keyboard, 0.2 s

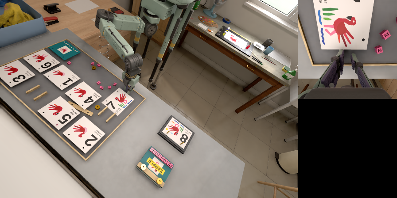R 63 739 560, 3 100 6, -82 -1 58, 20. Base. Camera 1554, 21 80 55, 97 -26 0

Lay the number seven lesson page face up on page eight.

> a1 r9 s1
